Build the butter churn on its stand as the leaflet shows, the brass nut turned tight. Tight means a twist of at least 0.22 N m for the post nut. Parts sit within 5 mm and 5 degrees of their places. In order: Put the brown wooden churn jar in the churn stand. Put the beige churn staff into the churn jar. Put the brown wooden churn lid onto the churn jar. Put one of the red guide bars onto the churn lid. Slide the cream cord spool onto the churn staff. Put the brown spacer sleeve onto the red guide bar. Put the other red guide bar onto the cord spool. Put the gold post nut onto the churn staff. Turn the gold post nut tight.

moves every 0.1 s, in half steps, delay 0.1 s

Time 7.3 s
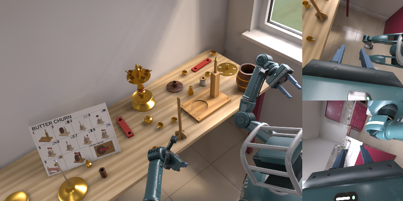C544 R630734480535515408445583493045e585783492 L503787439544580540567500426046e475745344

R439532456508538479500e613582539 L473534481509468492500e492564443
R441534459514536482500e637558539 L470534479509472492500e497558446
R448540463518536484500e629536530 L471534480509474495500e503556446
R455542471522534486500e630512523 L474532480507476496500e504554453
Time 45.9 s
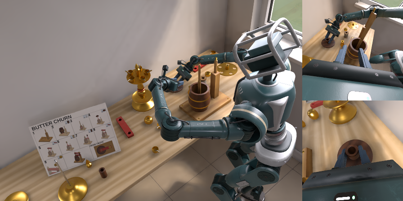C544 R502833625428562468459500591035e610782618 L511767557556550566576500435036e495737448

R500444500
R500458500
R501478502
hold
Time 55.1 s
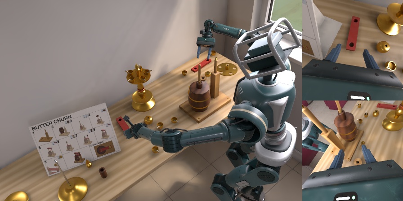C544 R551785626473561426406500535054e630760627 L434823523466571562587499549068e495747439

hold
hold
hold
L491518512
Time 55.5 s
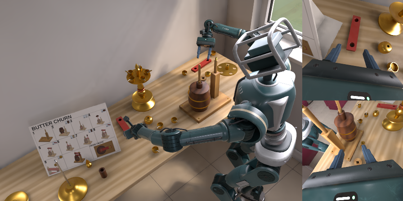C544 R551785626473561426406500535054e630760627 L434824523465571561587500550068e495747440

L484538522500498500500
L483552527
L484550529
L486546525501500502500
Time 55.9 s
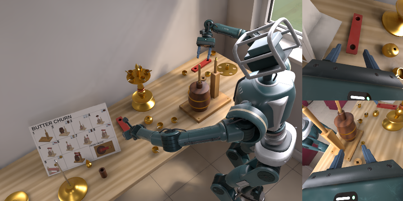C544 R551785626473561426406500535054e630760627 L431832527465571561586499550068e494754445

L487540519
L493524510
hold
L498498501
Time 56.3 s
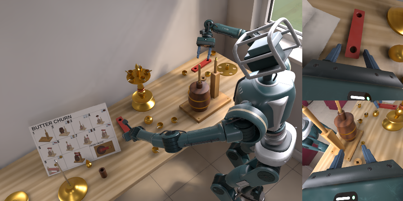C544 R551785626473561426406500535054e630760627 L429839531464570561586500550068e495763450

hold
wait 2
L500500500500500500460
L500500500500500500460
L500500500500500500460
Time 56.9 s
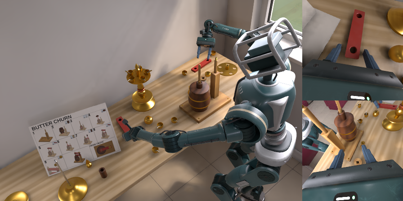C544 R551785626473561426406500535054e630760627 L429838531464570562586500550063e495763450

L500500500500500500460
L500500500500500500460
L500500500500500500490
L500488500500500500490
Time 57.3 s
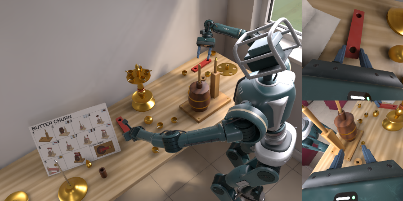C544 R551785626473561426406500535054e630760627 L429838531464570562586500550040e495763450

L500466500500500500490
L500446500
L499444498
L499458498
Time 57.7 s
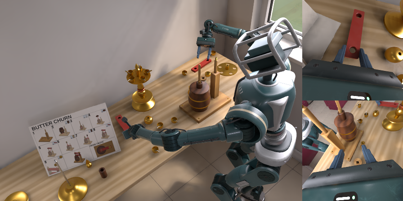C544 R551785626473561426406500535054e630760627 L429833531464570561586500550039e494758449

L500480500
hold
hold
hold
L508468494500502500500
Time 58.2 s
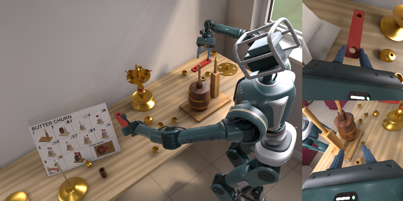C544 R551785626473561426406500535054e630760627 L429827531464571561586500550039e494754448

L521434487500506500500
L537404476500514500500
L552396467500522500500
L560390463502526499500
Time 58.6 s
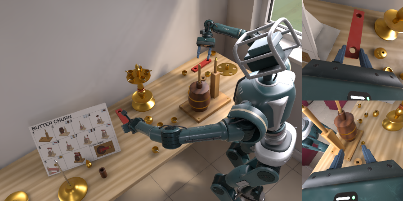C544 R551785626473561426406500535054e630760627 L433816528467571563589500546039e495745441

R500500500 L566390464502528499500
L573392471502530499500
L579394479500532500500e529468442
L587398491500534500500e527470453
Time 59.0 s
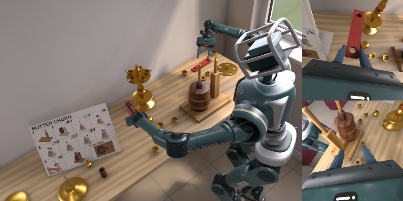C544 R551785626473561426406500535054e630760627 L446793521480570568596500529039e500737424

L593400499500536500500e524476462
L599404507500538497500e518482474
L603408512500538497500e513478488
L606412519502538499500
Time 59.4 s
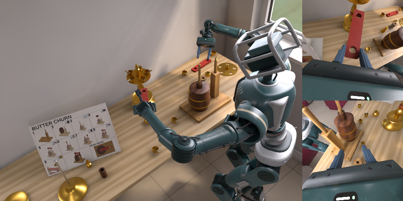C544 R551785626473561426406500535054e630760627 L462775519494570571600501508039e505731416

L608416522500538500500
L609420527500540500500
L608422530500540500500
L609424534502538499500
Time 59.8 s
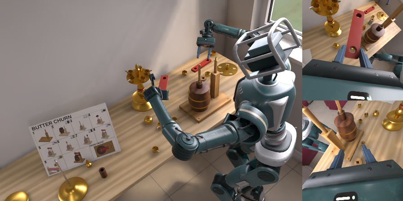C544 R551785626473561426406500535054e630760627 L484758523513571570598500481039e507726416

L610426538502536499500e496460542
L609434547502536499500e496456552
L606444556500536500500e494456566
L599460571500534500500e491462586
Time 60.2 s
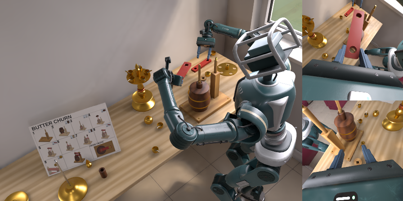C544 R551785626473561426406500535054e630760627 L510741531533571563588500453039e506718425

L591476584502532499500e490468601
L577500598502530499500e490482614
L561520607502528499500e492496628
L548536613500526500500e497510634
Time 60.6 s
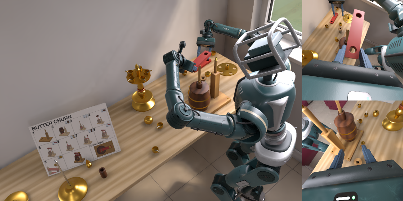C544 R551785626473561426406500535054e630760627 L529736547547571553574500433039e504711445

L539542610502524499500e503520629
L529546588502518499500
L519544560503510500500
L508526531501504502500
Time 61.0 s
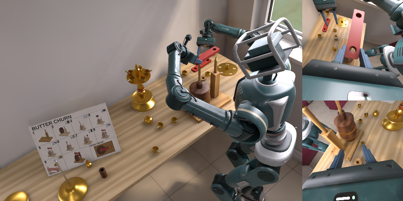C544 R551785626473561426406500535054e630760627 L538744569556570543561499421039e505715471

L502510509
hold
hold
hold
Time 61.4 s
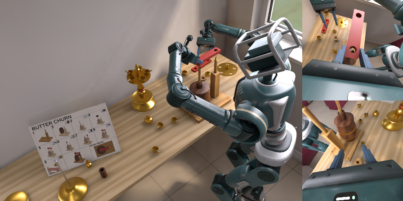C544 R551785626473561426406500535054e630760627 L539747573557571542560500420039e505716475

hold
L506510498
L509520496
L506526495
L503526498500502497500
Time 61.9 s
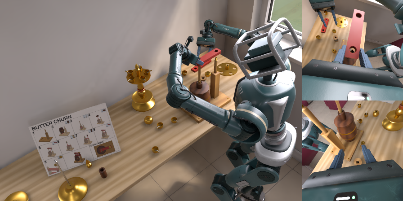C544 R551785626473561426406500535054e630760627 L540749573557571542560500420039e505717474

L500528500
L500530500500500500500
L500532500
L500532500
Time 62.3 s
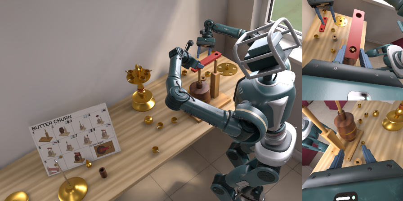C544 R551785626473561426406500535054e630760627 L540754572558570542559500419039e503720474

L499532498
L499534498
L500548500
L500560500e492524503
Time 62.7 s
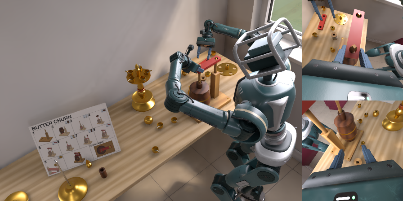C544 R551785626473561426406500535054e630760627 L540762572557570542559500420039e502723474

L502570499e492526503
L500572497e491530502
L499560498e494526505
L500542500e495520504
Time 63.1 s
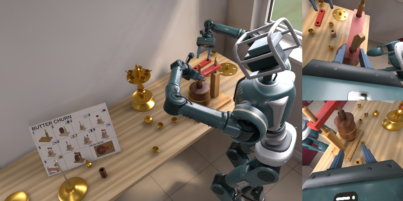C544 R551785626473561426406500535054e630760627 L541774572557570542559500420039e500729475

L500528500
L502522499
L500514500
hold
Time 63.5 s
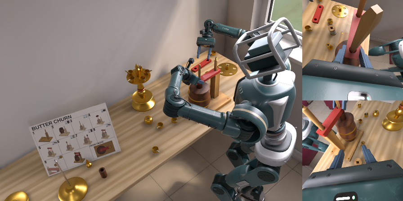C544 R551785626473561426406500535054e630760627 L540783572557570542560500420039e499732475

hold
L500500500
hold
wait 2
R500500500500502500521 L500500500500500500518
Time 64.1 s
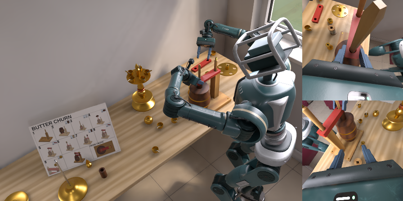C544 R551785626473561426406500535054e630760627 L540783572557570542560500420039e499732475

hold
R500500500500500500500
hold
hold
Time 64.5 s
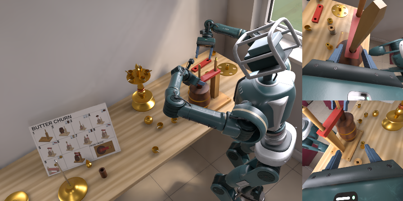C544 R551785626472561426407500536072e630760627 L540783572557570542560500420057e499732475

hold
R504510502502504499500 L497490500
R510536507503514498500 L492464496
R516566515506528498500 L474450485
R524590522509542496500 L438472463
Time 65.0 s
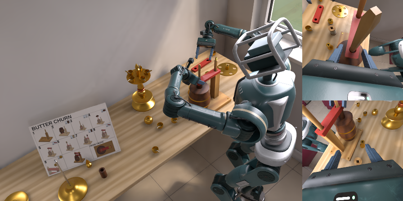C544 R552788626470562428408501539075e632761627 L540780572557570542560500420057e499731475

R526602525511552492500 L405504445
R522608523511554492500 L392528438
R515604517510546493500 L401534443e486528451
R501586504506530495500 L421532454e491522464
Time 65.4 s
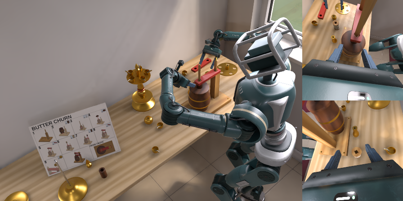C544 R557808631451569446426501567075e649761625 L523779562557570543560500420057e496734464

R490558497503516498500 L444522467e495516479
R491528494 L473512483e497510490
Le500498497
hold
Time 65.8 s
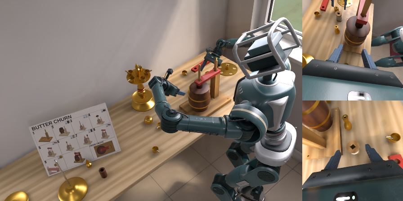C544 R556821631446571456437500578075e651762624 L510784555557570543560500420057e495738459

hold
hold
R492516496
R486534491 L500500500
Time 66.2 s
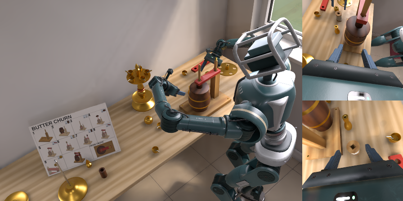C544 R556821631446571456437500578075e652762624 L511784555557570543560500420057e495737459

R482546486
R482546486
R484542485
R485534486498500501500
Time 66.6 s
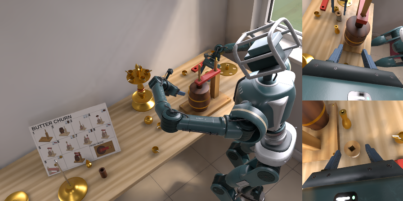C544 R553830628446571455437500577075e648766624 L511784555557570542560500420057e495737459

R490518493
R496506498500500500500
R500500500
hold
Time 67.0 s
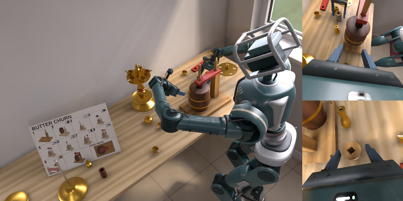C544 R551834627446571455437500577075e646769624 L511784555557570542560500420057e495737459

hold
R500500500500500500460
R500500500500500500460
R500500500500500500460
R500500500500500500460
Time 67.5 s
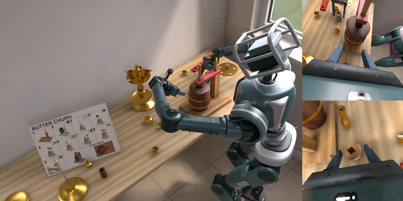C544 R551834627446571455437500577062e646769624 L511784555557570542560500420057e495737459

R500500500500500500460
R500500500500500500460
R500500500500500500490
R500500500500500500490
R500488500500500500490
